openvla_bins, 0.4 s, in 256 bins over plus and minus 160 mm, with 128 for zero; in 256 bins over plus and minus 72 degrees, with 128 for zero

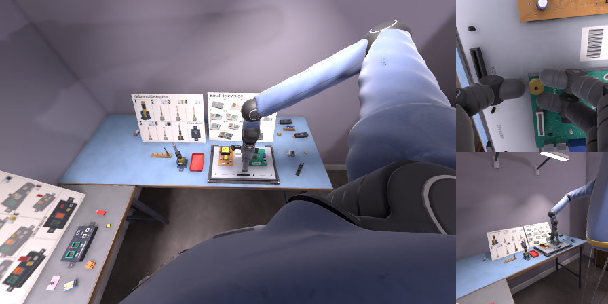R 100 68 865, 0 58 81, 18 -80 57, 13, tips 0 -19 159, 15 18 160, -15 16 160. Base. Head -22 54. Camera 1567, 0 -58 -81

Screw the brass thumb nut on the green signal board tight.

128 128 128 128 128 128 8 128 133 128 128 124 128 128 128 128 128 128 128 128 128
